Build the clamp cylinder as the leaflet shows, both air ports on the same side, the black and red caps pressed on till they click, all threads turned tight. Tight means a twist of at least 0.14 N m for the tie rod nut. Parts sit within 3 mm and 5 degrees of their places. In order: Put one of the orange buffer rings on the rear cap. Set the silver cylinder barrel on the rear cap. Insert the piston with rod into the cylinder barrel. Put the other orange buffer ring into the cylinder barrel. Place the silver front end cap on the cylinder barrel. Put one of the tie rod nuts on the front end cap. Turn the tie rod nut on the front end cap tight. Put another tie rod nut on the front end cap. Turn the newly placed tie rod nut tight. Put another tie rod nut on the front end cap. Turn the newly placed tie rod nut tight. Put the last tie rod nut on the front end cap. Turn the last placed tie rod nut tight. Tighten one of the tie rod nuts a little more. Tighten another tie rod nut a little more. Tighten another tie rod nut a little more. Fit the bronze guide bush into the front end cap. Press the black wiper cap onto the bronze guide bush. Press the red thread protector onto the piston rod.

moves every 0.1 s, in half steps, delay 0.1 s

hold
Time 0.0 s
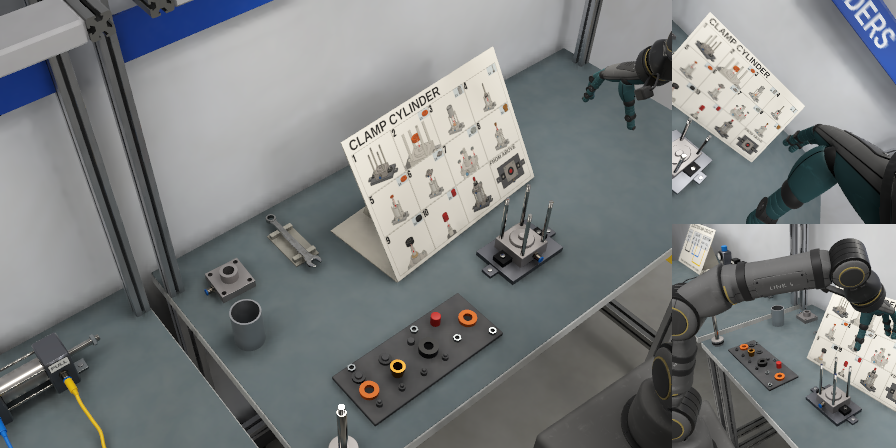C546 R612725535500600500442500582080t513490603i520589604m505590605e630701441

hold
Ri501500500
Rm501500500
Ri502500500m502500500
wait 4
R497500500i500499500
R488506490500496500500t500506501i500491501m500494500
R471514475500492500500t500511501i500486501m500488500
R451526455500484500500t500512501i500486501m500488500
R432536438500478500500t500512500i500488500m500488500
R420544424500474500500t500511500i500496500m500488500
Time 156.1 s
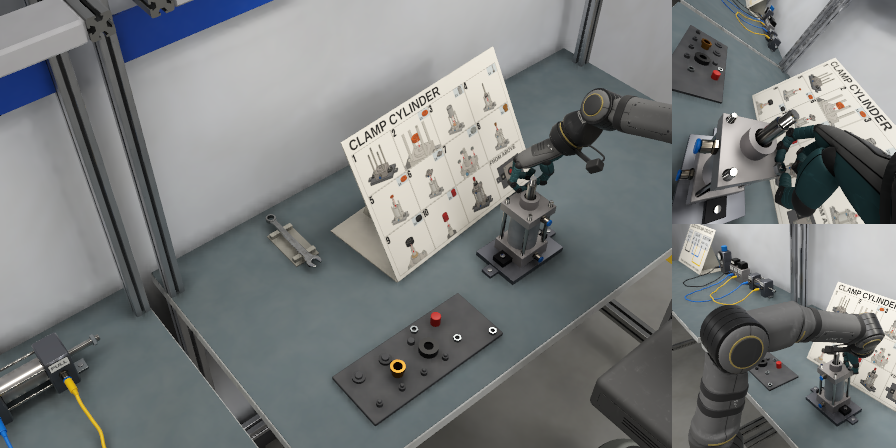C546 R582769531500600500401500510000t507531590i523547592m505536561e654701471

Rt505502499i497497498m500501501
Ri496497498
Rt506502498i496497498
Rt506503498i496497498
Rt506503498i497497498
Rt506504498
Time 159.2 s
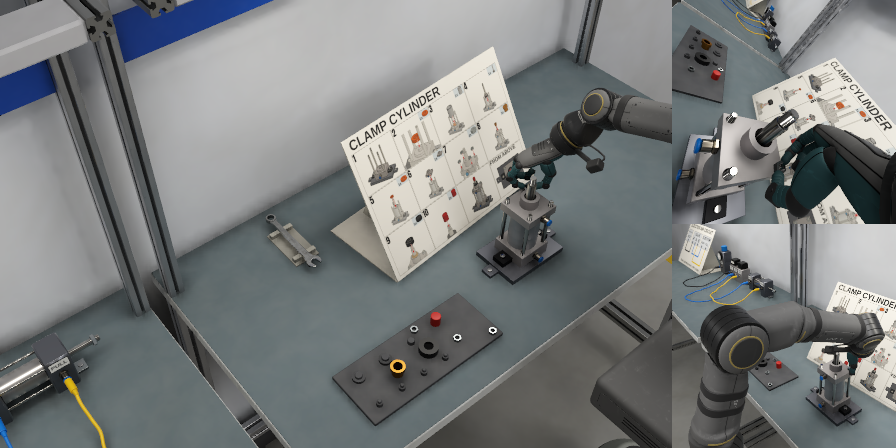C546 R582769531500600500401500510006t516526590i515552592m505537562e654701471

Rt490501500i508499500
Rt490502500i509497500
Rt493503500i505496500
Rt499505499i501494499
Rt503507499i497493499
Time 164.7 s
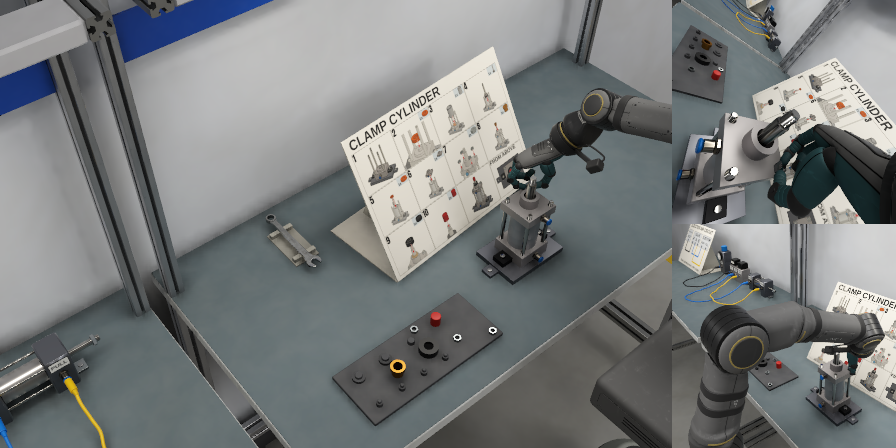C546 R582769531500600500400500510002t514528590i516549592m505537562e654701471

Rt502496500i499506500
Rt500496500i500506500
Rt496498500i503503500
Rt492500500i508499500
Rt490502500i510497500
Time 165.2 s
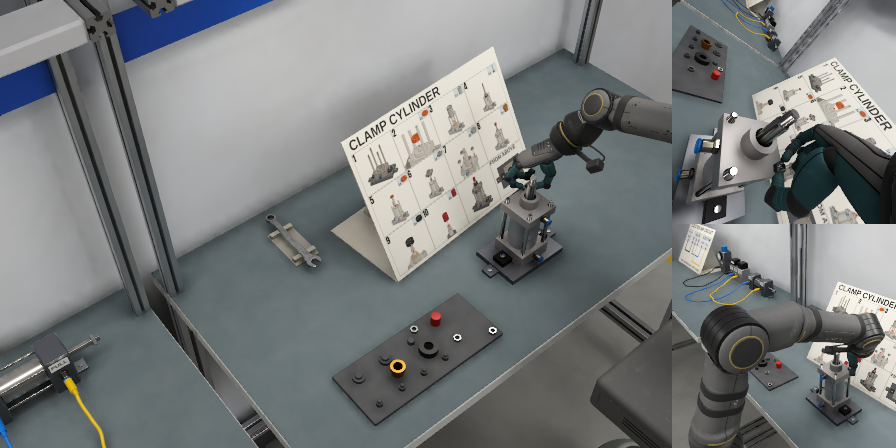C546 R582769531500600500401500510009t513524590i517554592m505537562e654701471

Rt492503500i506496500
Rt497505500i501495500
Rt502506499i497493499
Rt505507499i496493498
Rt505505499
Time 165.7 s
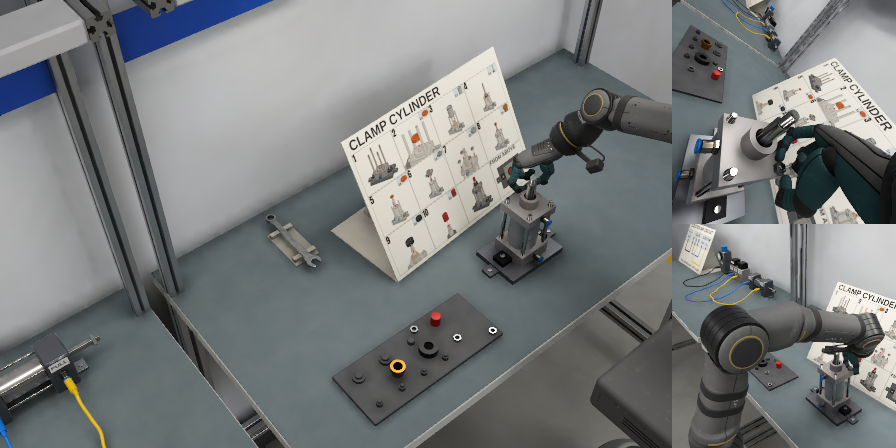C546 R582769531500600500401500510000t506530590i523547592m505537562e654701471

hold
Rt504502499i497496498
Rt505502499
Ri496496498
Rt505502499
Rt506502499i497497498
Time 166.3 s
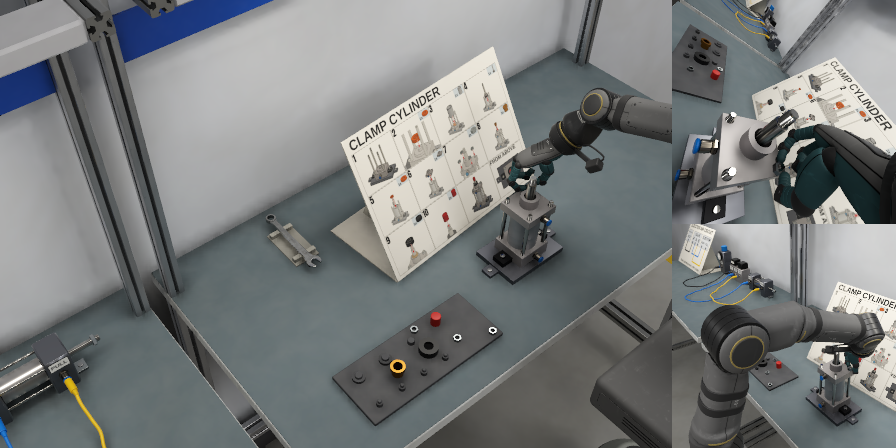C546 R582769531500600500401500510000t508530590i521548592m505537562e654701471

hold
hold
Rt502497500i500501500
Rt501496500i501504500
Rt500496500i501505500
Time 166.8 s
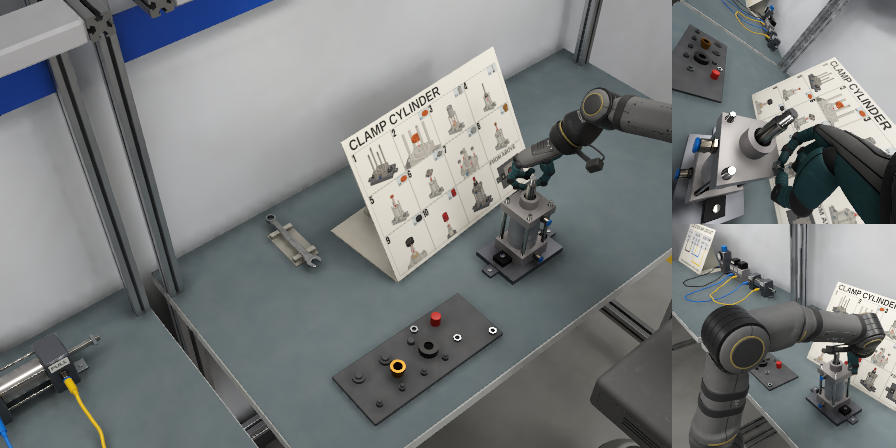C546 R582769531500600500401500510002t511529590i518549592m505537562e654701471

Rt498497500i502503500
Rt495499500i504500500
Rt494501500i506498500
Rt494502500
Rt498503500i502497500
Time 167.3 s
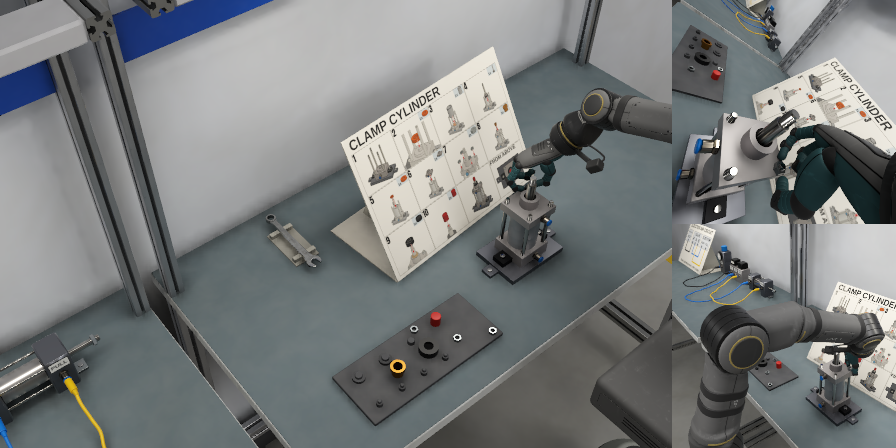C546 R582769531500600500401500510007t507525590i523552592m505537562e654701471

Rt502506499i498495499
Rt505507498i496493498
Rt506506499i496494498
hold
hold
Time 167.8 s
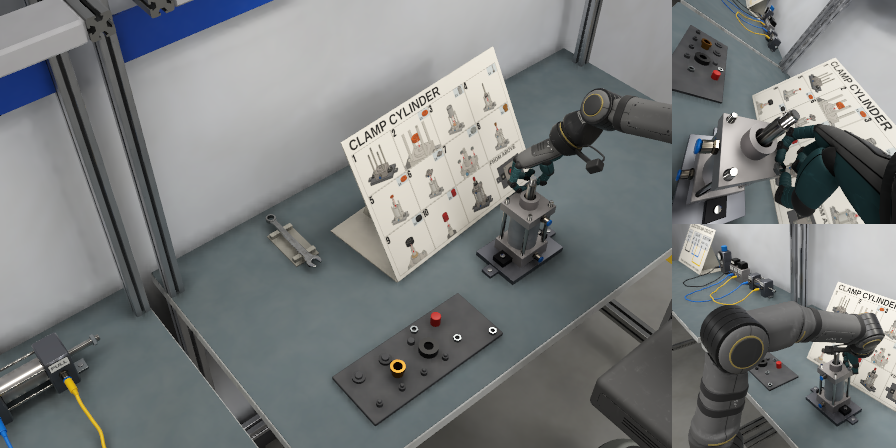C546 R582769531500600500401500510000t507531590i523547591m505537562e654701471

Ri497496498
Rt503502499
Rt504502499i497496498
hold
hold
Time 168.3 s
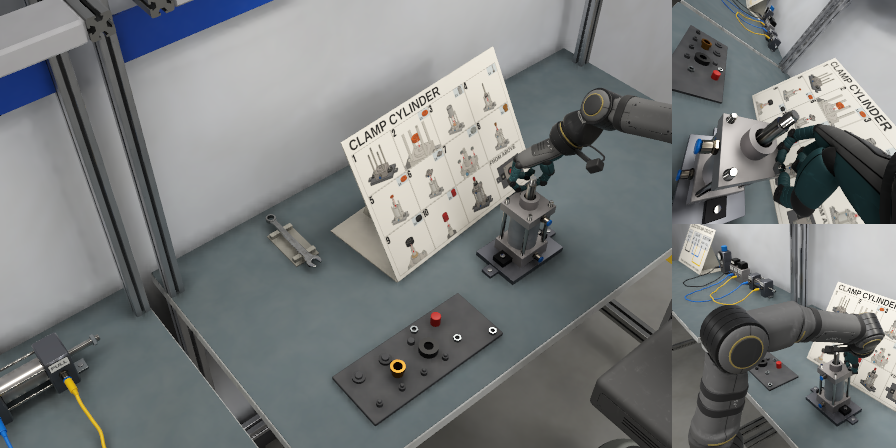C546 R582769531500600500401500510000t508530590i522548592m505537562e654701471

Ri498496498
Rt500499500i499500500
Rt498497500i501503500
Rt497496500i502504500
Ri503503500
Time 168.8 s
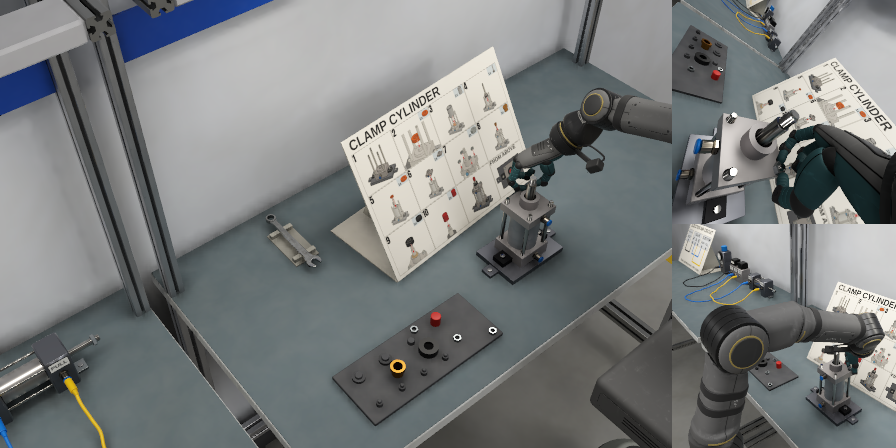C546 R582769531500600500401500510002t509528591i521549592m505537562e654701471

Rt497499500i503501500
Rt497500500i503500500
hold
Rt499502499i501499500
Rt502504499i499496499
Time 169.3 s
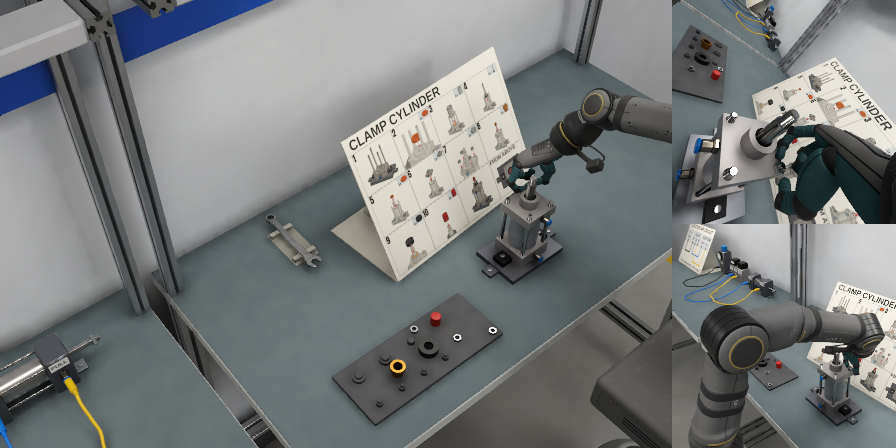C546 R582769531500600500401500510005t504526591i525550592m505537562e654701471

Rt504507499i496494499
Rt505507499i495493499
Rt505504500
Rt504503499
R501502501
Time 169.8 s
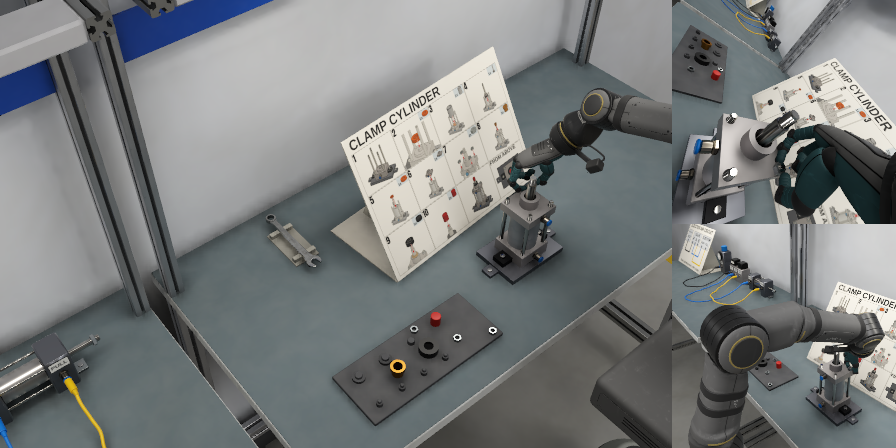C546 R582769531500600500401500510000t507530591i522547593m505537562e654701471

hold
hold
Ri498496498
hold
hold
hold
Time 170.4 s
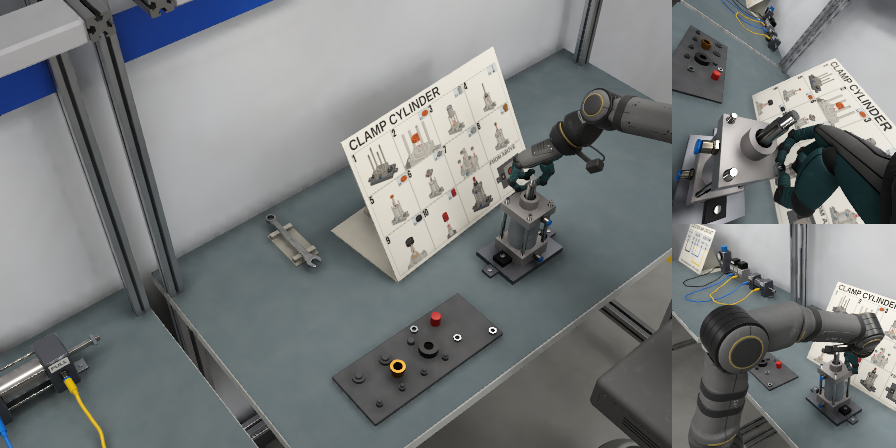C546 R582769530500600500401500510000t508530590i521547593m505537562e654701471

Rt502503499i500497498
Rt499499500i502501499
Rt497497500i504503500
Rt498496500i503504500
Rt501496500i499505501
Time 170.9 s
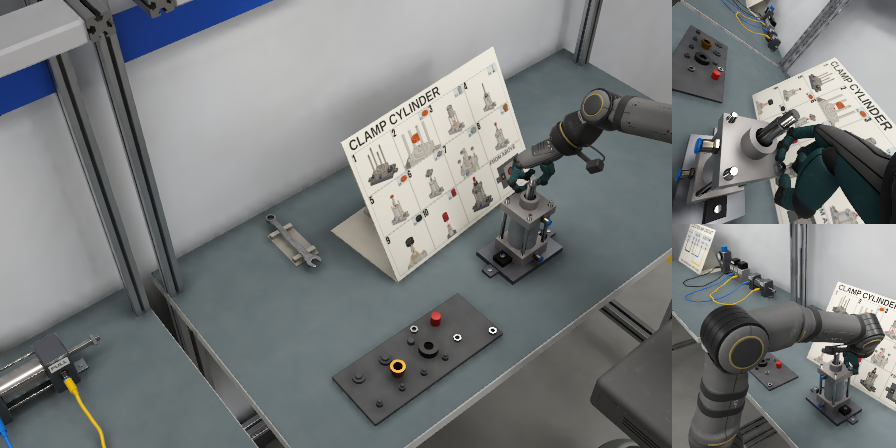C546 R582769531500600500401500510002t506528590i524548592m505537562e654701471

Rt505497500i495505501
Rt508497500i493504501
Rt499500500i501500500
Rt501499500i499501500
Rt503498500i496503500m500499500
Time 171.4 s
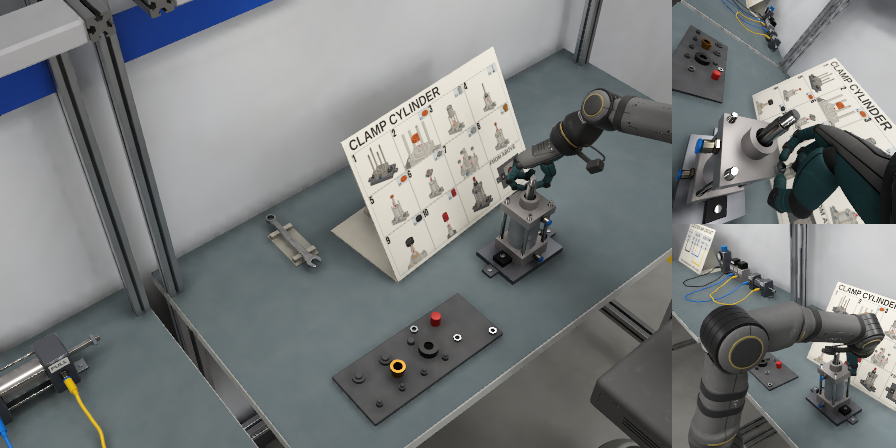C546 R582769531500600500401500510007t510525590i520553592m505537562e654701471

Rt505498500
Rt504504500i496495500
Ri499495500
Ri500495500
Rt500498500i500499500
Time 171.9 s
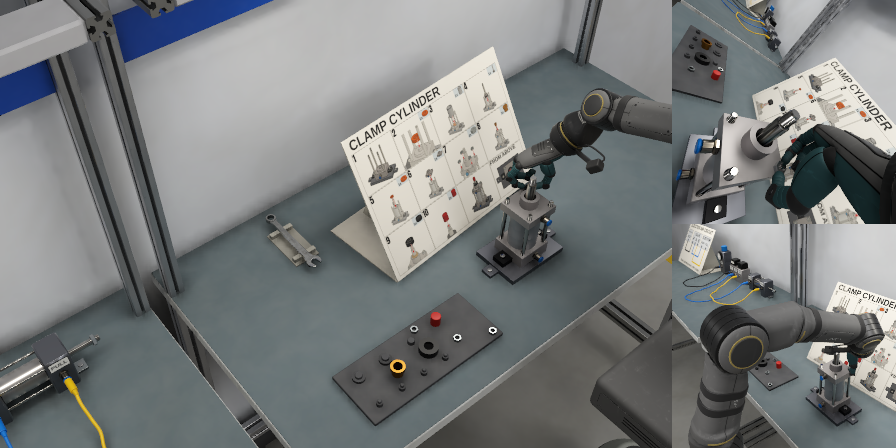C546 R582769531500600500401500510005t514526590i515550591m505536562e654701471

Rt500500499i500498499m500500499
Rt500502498i500496498m500500497
hold
Rt501503499i501496499m500500497
Rm500500497
hold
Rm500500497
Rt500503499
Rm500500498
Rm500501498
hold
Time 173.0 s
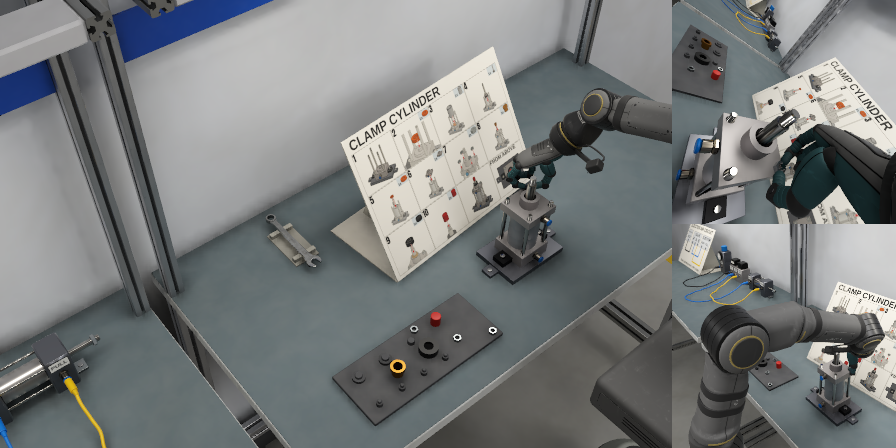C546 R582769531500600500401500510004t514527590i516549591m506537555e654701471

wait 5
Ri500498499m500500501
Rt500498500i500504500m500500502
Rt500497500i501505500
Rt497498500i503504500m500500502
Rt494499500i506501500m500500502
Rt492501500i508498500m500500502
Rt493502500i506496500m500500502
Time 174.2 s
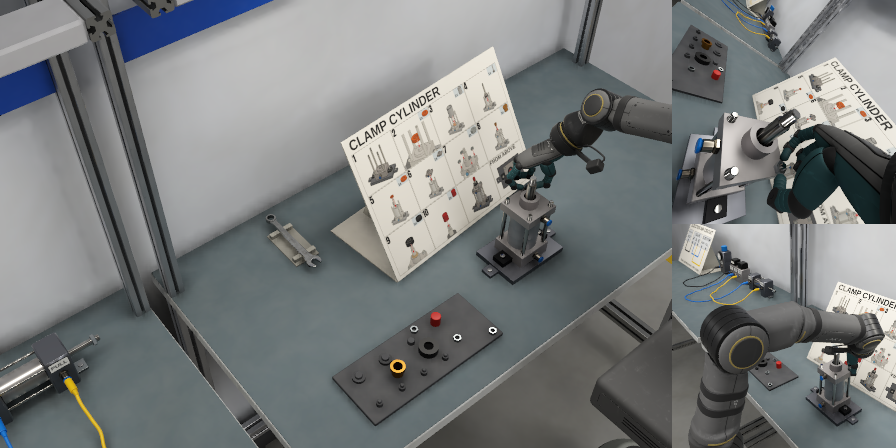C546 R582769531500600500401500510008t510525590i520554591m506537557e654701471

Rt497503500i502495500
Rt501506499i498494499
Rt504507498i496493498m500500501
Rt505505499
Ri497496499
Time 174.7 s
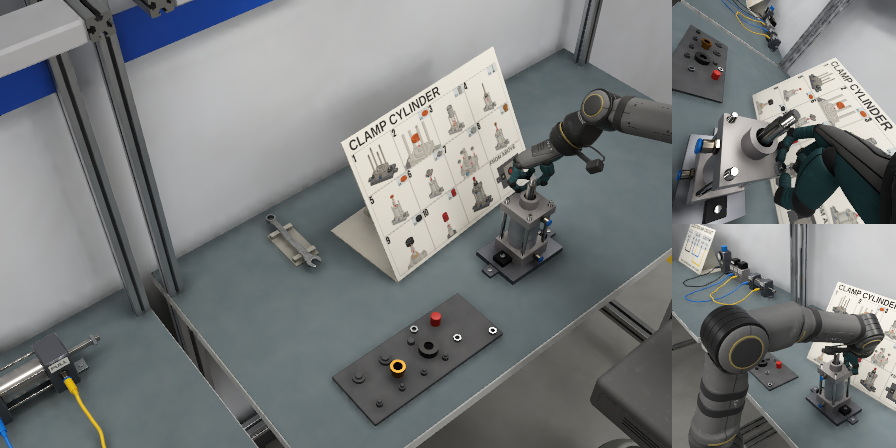C546 R582769531500600500401500510000t507530589i522547591m505537559e654701471

Rt504503499
Rt505503499i497496498
Ri497496498
Rt505503498i496496497m500500501
Rt505503498
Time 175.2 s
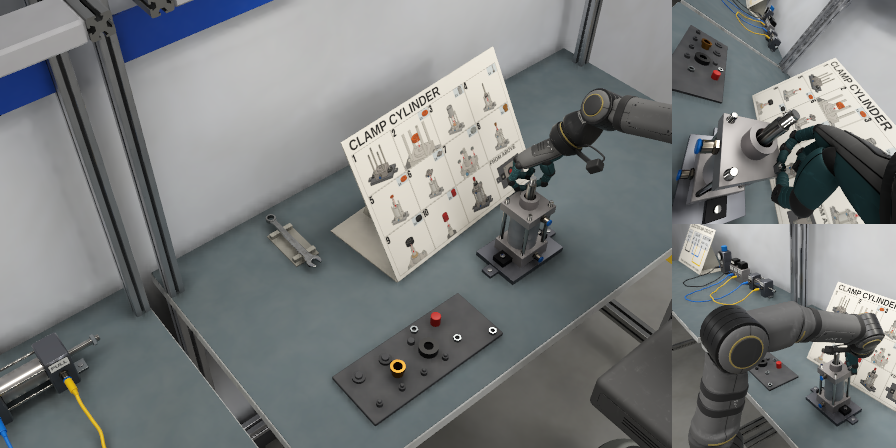C546 R582769531500600500401500510001t510529590i520548592m505537559e654701471

Rt505504498i497496498
Rt505504498
Rt503499500i499501500
Rt502498500i499504500
Rt501497500i499505500
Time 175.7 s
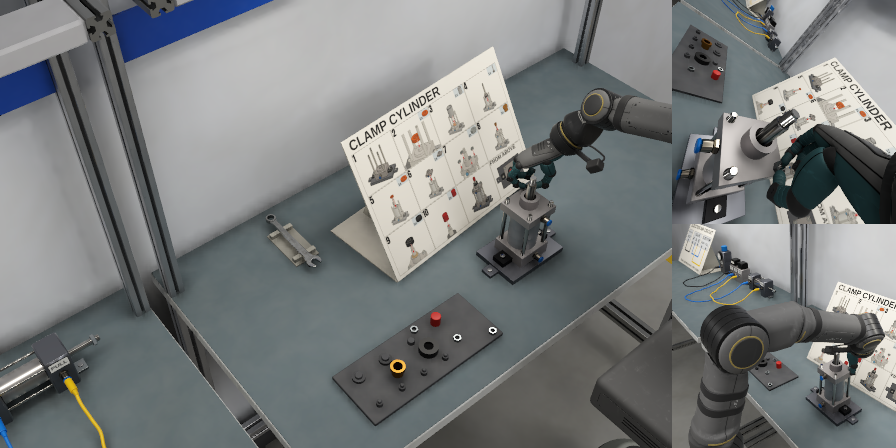C546 R582769531500600500401500510004t514527590i515549592m506537560e654701471

Rt499498500i502504500
Rt495499500i505502500
Rt491501500i508499500
Rt491502500i508497500
Rt495502500i505496500
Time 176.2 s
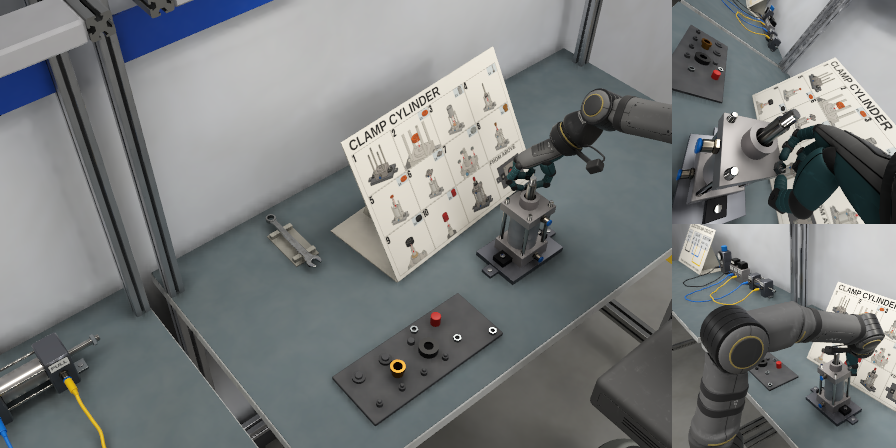C546 R582769531500600500401500510007t509525590i521553591m505537560e654701471

Rt500504499i500495499
Rt504507499i497493499
Rt505507498i496493498
Rt504504500i497495499
Ri497496498
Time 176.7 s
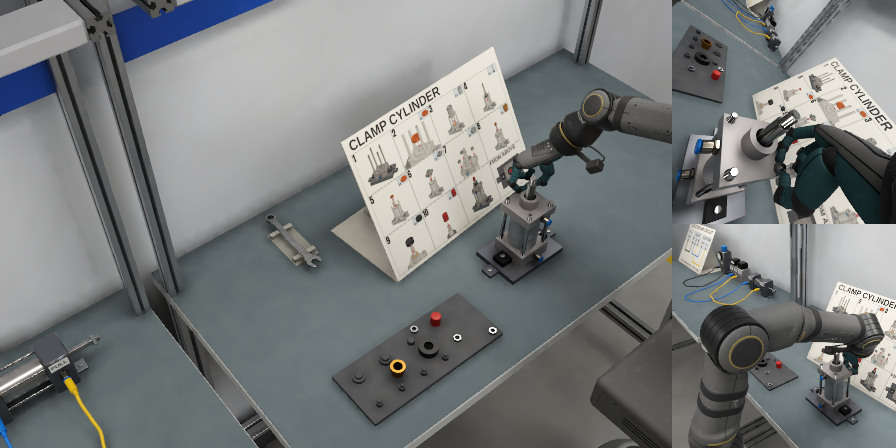C546 R582769530500600500401500510000t508530590i523547591m506537560e654701471

Rt504503499
hold
Rt504503498i497496497
hold
Rt504503498i497496497
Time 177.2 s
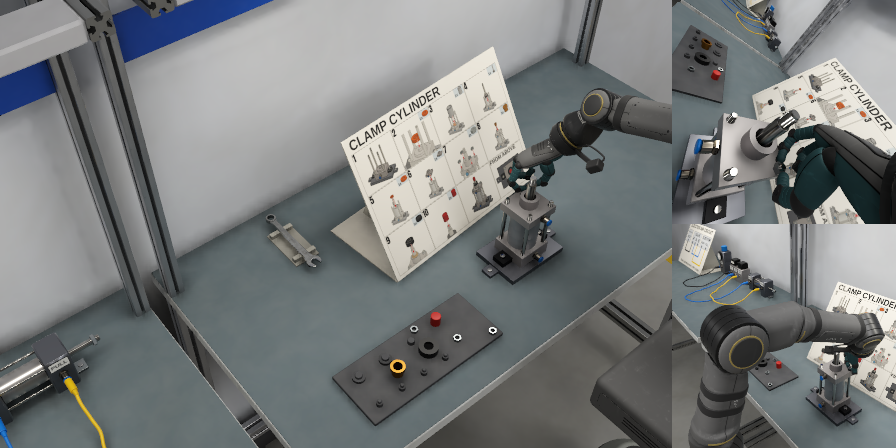C546 R582769531500600500401500510001t509529590i521548592m506537560e654701471

hold
Ri498496498
Rt499498500i500502500
Rt498497500i501504500
Ri502504500
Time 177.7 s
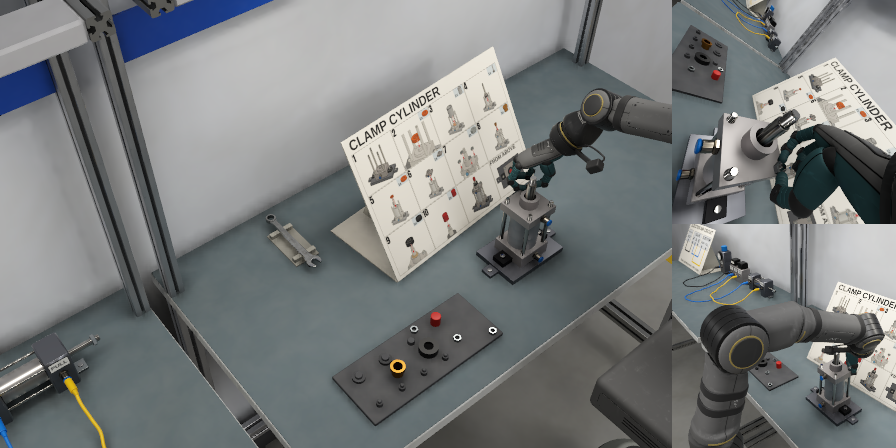C546 R582769531500600500401500510003t511528590i519549592m505537560e654701471

Rt497498500i503502500
Rt496500500i503500500
Rt496500500i504499500
Rt497501500i502498500
Rt500503500i500496500
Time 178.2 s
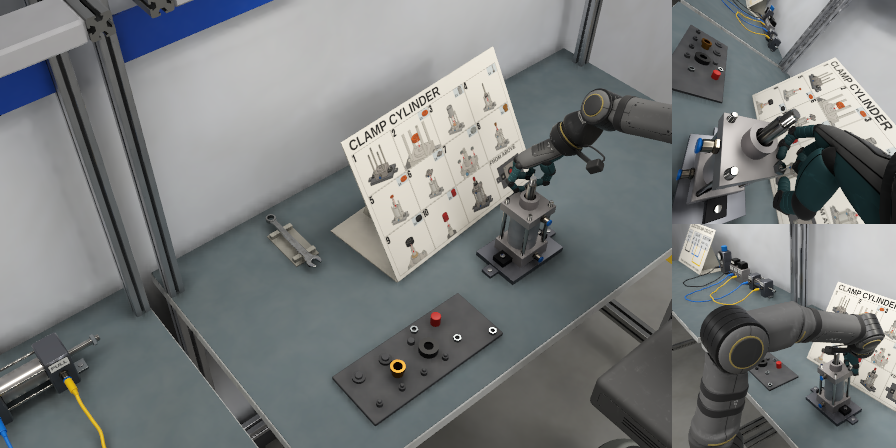C546 R582769531500600500401500510005t506526590i524551591m505537560e654701471

Rt503506499i497494499
Rt505507498i496493498
Rt505505499
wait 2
Ri497496498
hold
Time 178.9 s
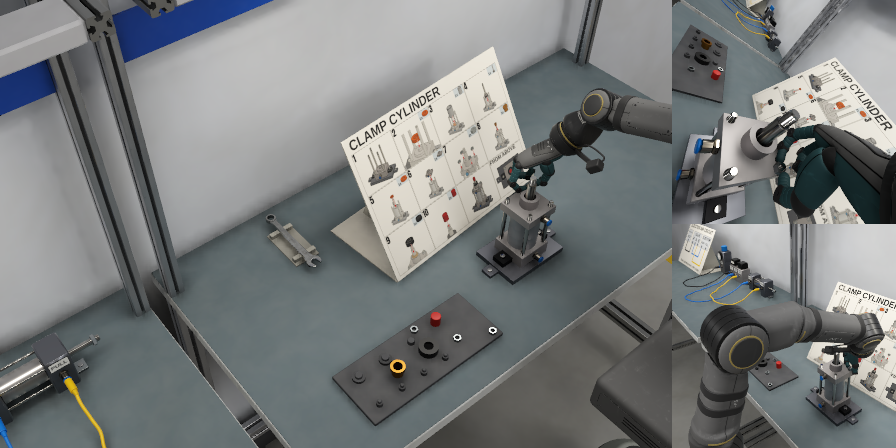C546 R582769531500600500401500510000t508530590i522547592m506537560e654701471

hold
hold
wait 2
Rt502503498i499496498
Rt500499499i501500499
Rt498497500i503503500
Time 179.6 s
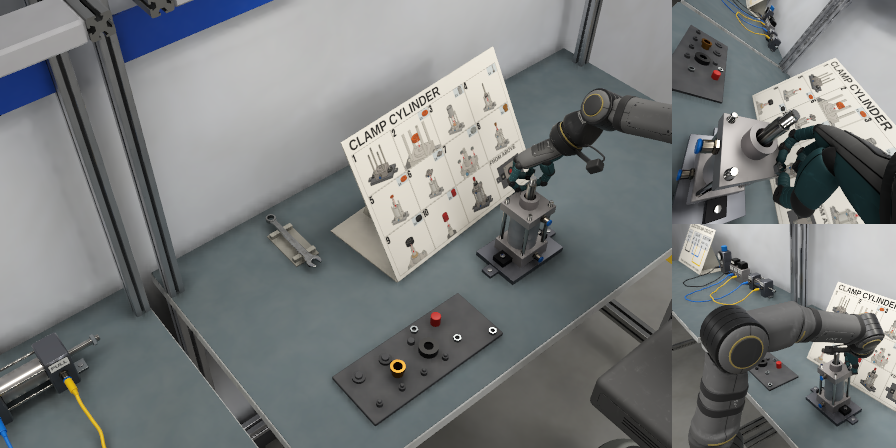C546 R582769531500600500401500510000t508530590i521548592m506537560e654701471

Rt498496500i502504500
Rt500497500i499504500
Rt504497500i496504500
Rt507498500i494503500
Rt501500500i499500500
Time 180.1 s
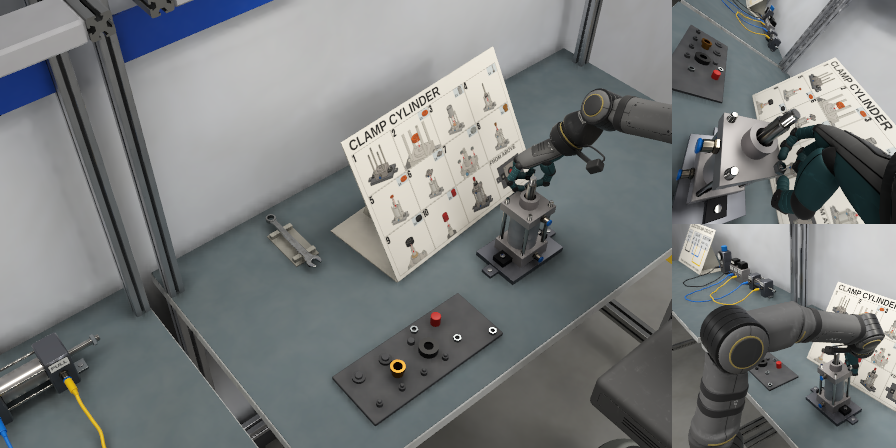C546 R582769531500600500401500510007t509525590i520553591m506537560e654701471

Rt500500501i499501500
Rt502498501i496502501m500499502
Ri495503500
R499496501t503497500i496503500
R500482503i498504500
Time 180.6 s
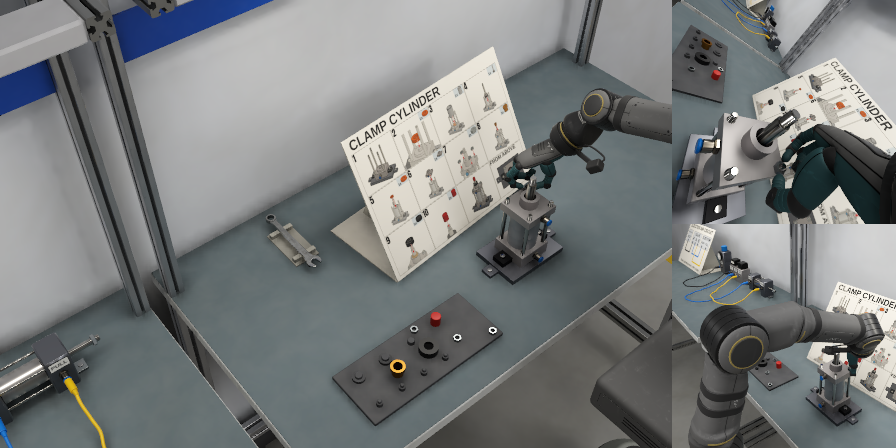C546 R582769531500600500401500510009t513523591i515555591m506536562e654701471

R501460501i499502500
R501430501i500501500
R499412499
R495408491
R488420478
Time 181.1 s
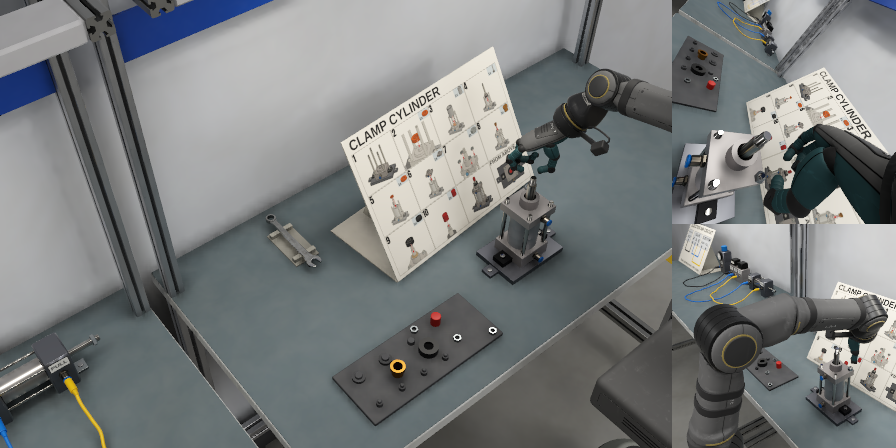C546 R582756530500600500401500510012t514522590i514558591m506536562e654700469

R475446452499496499500
R461470428
R449490406500494500500
R442496396500494500500
R441498391500492500500
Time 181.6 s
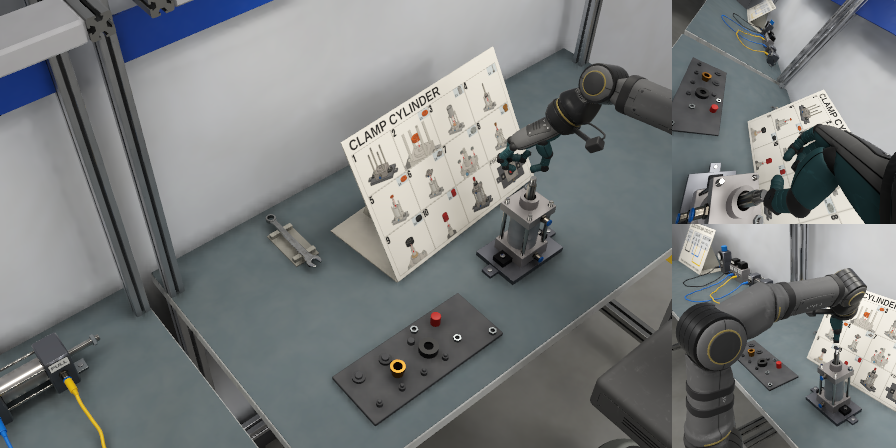C546 R574747516500600500400500508012t514522590i514558591m506536562e654699462

R441500391499492501500
R445500399499492501500
R449504406499494501500
R454522415500494500500
R458546422500494500500
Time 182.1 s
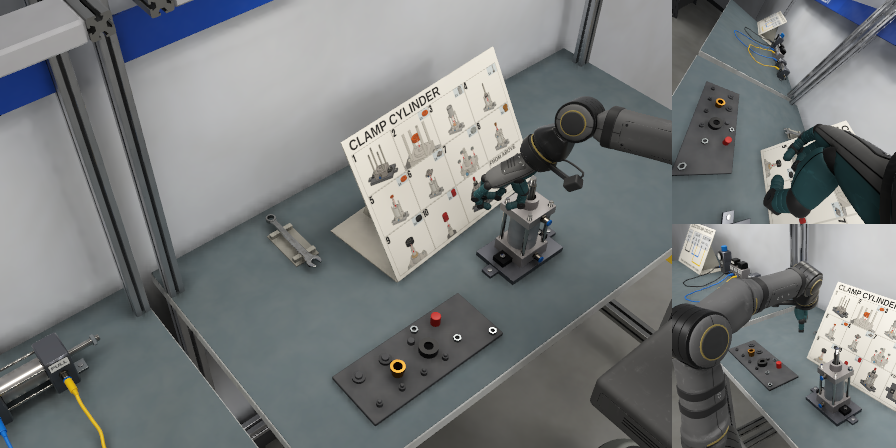C546 R561747493500600500400500502012t514522590i514558591m506536562e655699456

R462574429500494500500
R465592435499494501500
R466604439499492501500
R468606442499492501500
R470608446500492500500
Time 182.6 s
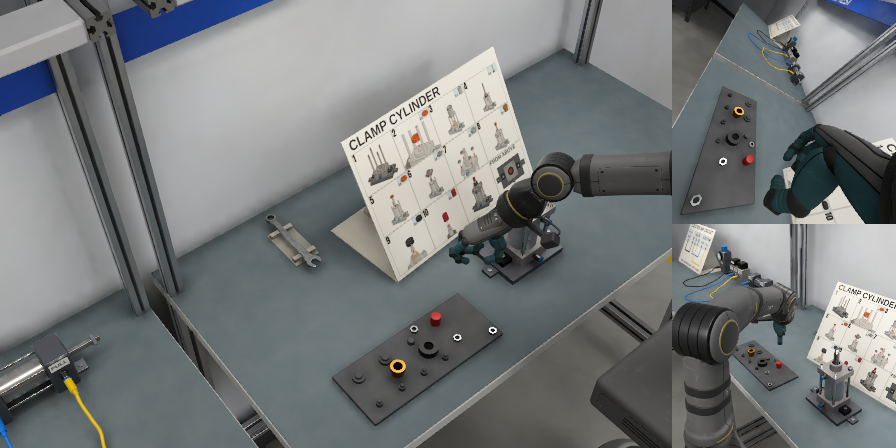C546 R552766478500600500400500497012t514522590i514558591m506536562e652699459

R474608451500494500500
R480606461
R487598474500496503500
R493576487
R497552497
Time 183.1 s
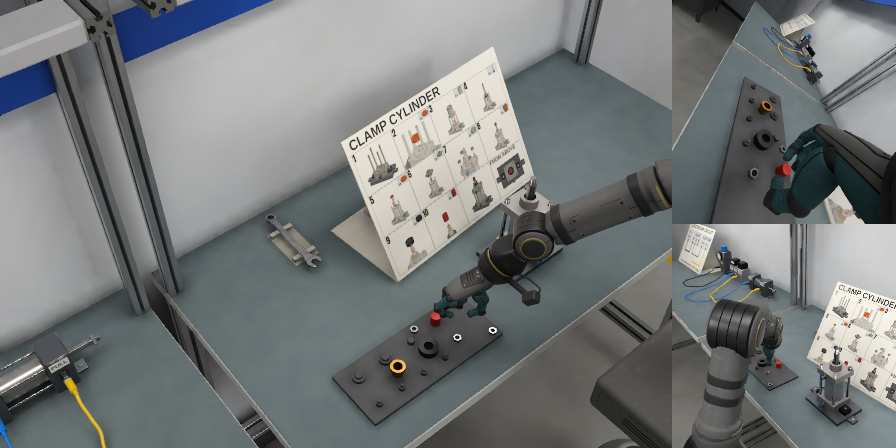C546 R547789468500600500400500493012t514522590i514558591m506536562e642703469

R500528500500500500500
hold
R501502501
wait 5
R500504500
R501508499500502500500
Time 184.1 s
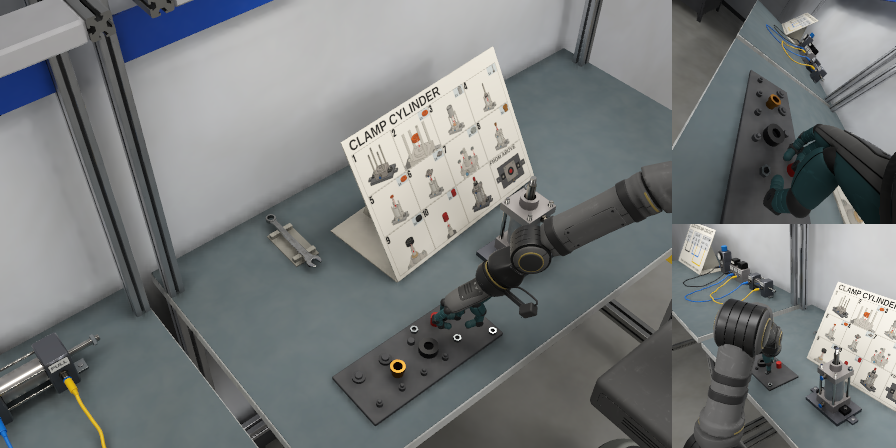C546 R547794468500600500400500493012t514522590i514558591m506536562e638704471

R500512497
R500512497
R500512497500502500500
R500512497
R500512497500502500500
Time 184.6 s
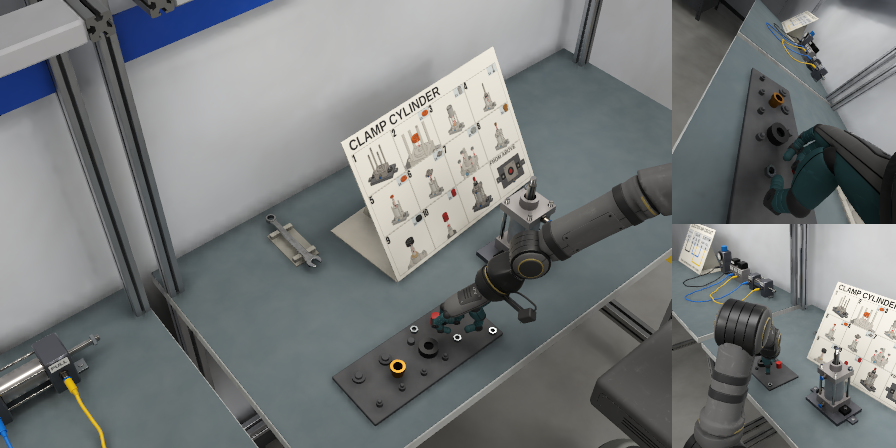C546 R547797467500600500400500494012t514522590i514558591m506536562e637705471

R500512500
R501512501
R503514503
R501512501
R500508503
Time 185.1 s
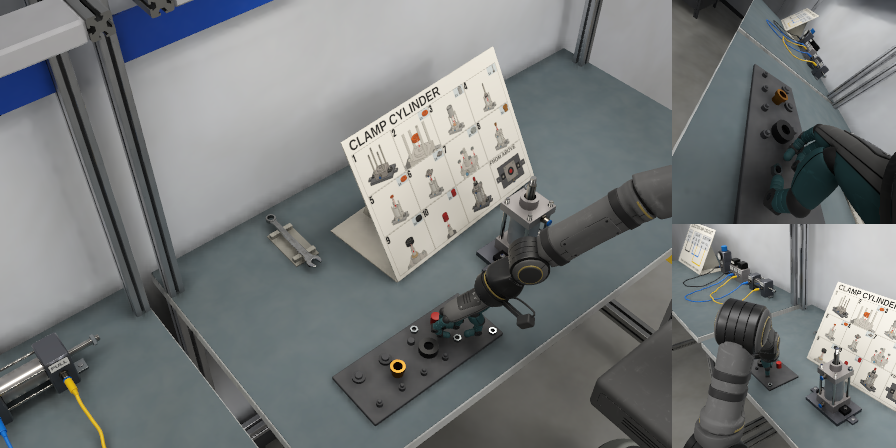C546 R547800467500600500400500495012t514522590i514558591m506536562e635705471

R499504501
R500504503
R501506501
R501506501
hold
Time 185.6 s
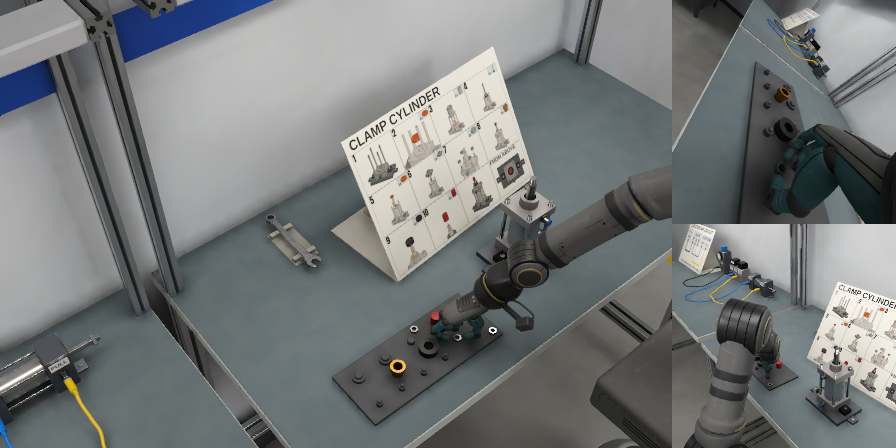C546 R546801467500600500400500494012t514522590i514557591m506536562e634706471

R501498501i500500501
hold
hold
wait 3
Rt501505500i501495500
hold
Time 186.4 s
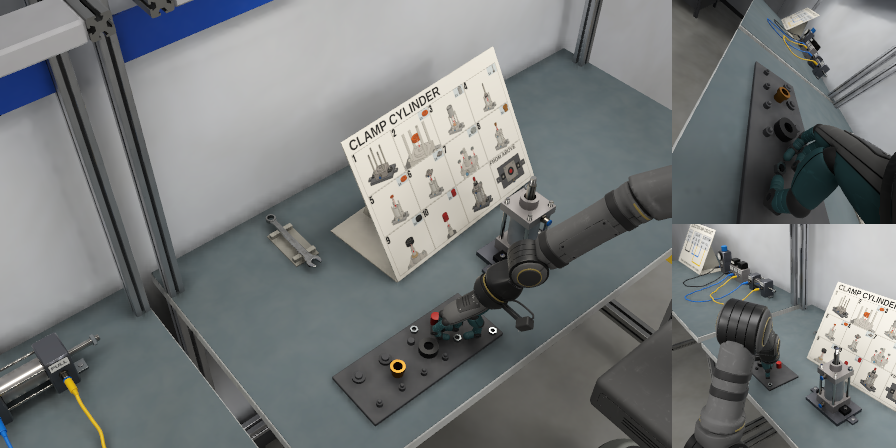C546 R546801467500600500400500495012t514522590i514557591m506536562e634706471

hold
Ri500495500
R501500501i500495500
Rt500501500i500495500
Rt500498500i500499500
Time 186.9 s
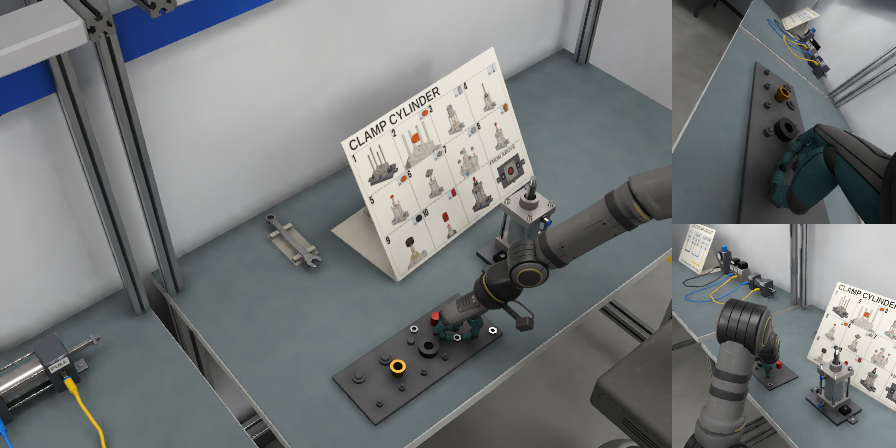C546 R546801467500600500400500495004t515527590i515550592m506536562e634706471

Rt500500499i500499499m500500499
Rt500502498i500498498m500500497
hold
R501500501t500503499i500496499m500500497
R501500501m500500497
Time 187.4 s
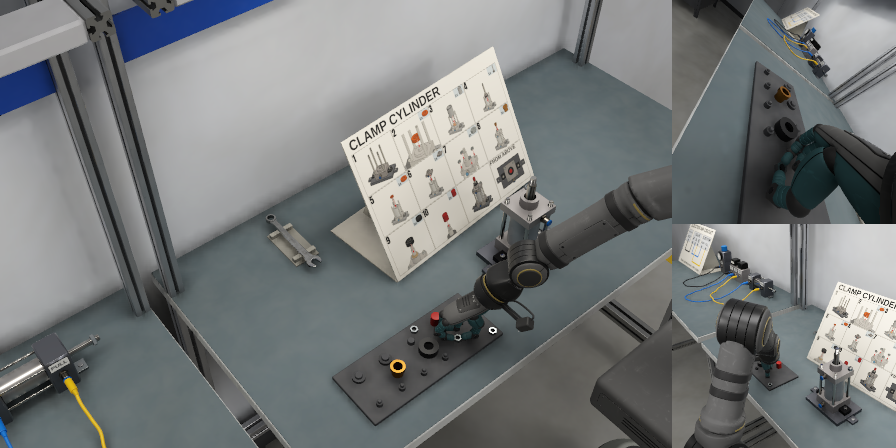C546 R547801467500600500400500495003t515527589i515549591m506536559e634706471

R501502501
Ri501496499m500500497
Rt501503500
Rm500500498
hold
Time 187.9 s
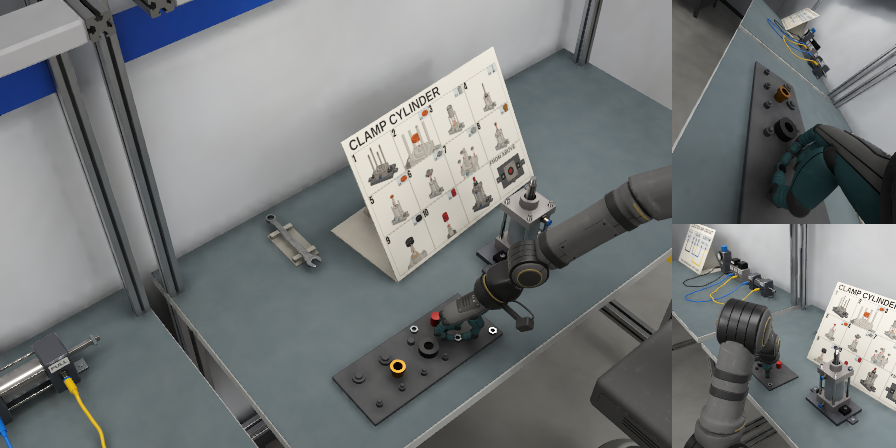C546 R547801467500600500400500495003t515526590i516549591m506536556e634706471

hold
R501484501
R503464503
R509434513500502500500t500504498i500496498m500501499
R519416526
R533410548500504500500
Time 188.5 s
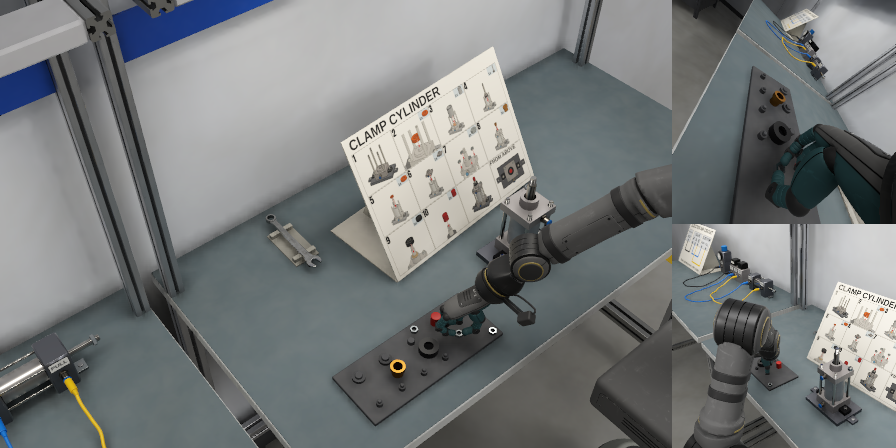C546 R547796467500600500400500495003t515527591i516548592m506537555e637704470

R547412566500506500500
R556418579500508500500
R558418580500508500500
R556418582500508500500
R556416582500508500500
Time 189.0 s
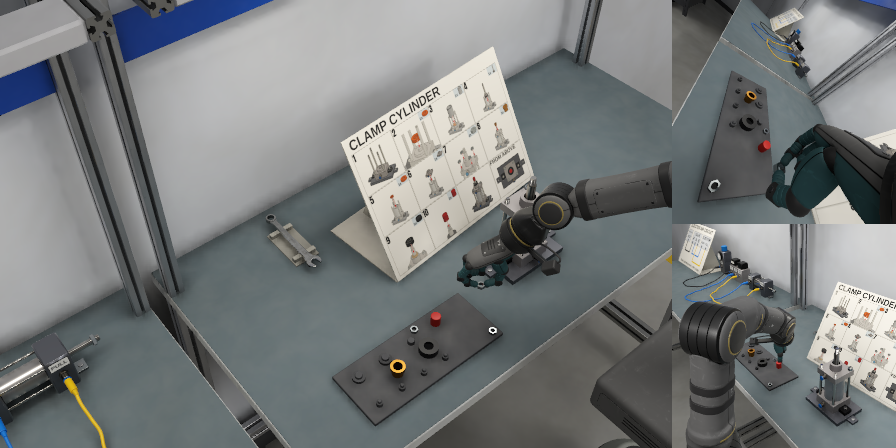C546 R557777481500600500400500500003t515527590i515548592m506537554e652699461

R557416583499508499500
R560418583499508499500
R559418585499508499500
R557420583500508500500
R552430574500506500500
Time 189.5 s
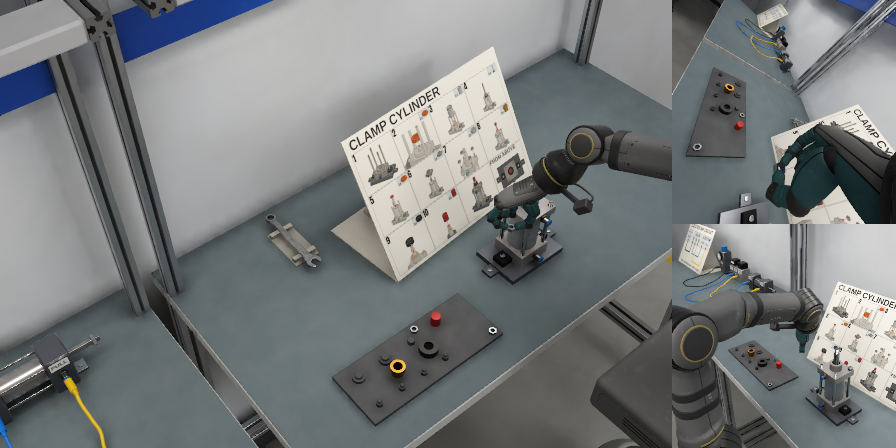C546 R570758498500600500400500506003t515527590i515548592m506537554e656699451

R545446564500506500500
R533478548
R524510535499504499500
R513546520
R507568510
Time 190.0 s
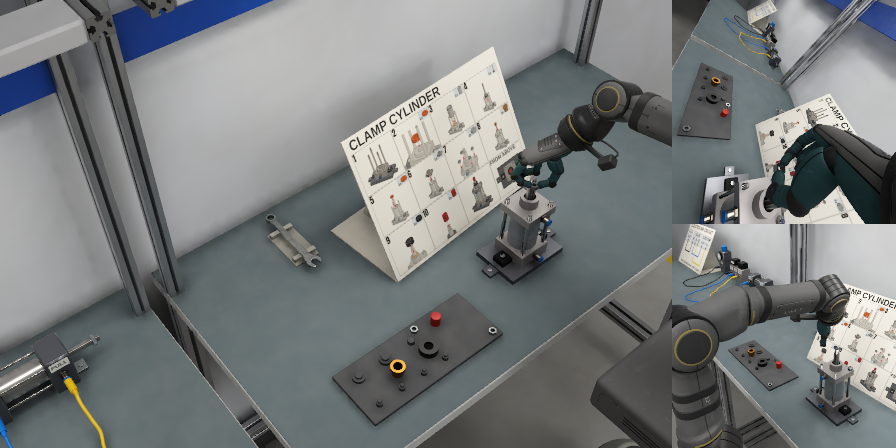C546 R579749511500600500400500510003t515527590i515548592m506537554e657699452

R501568504
R500554500
R500530500
hold
R500502503
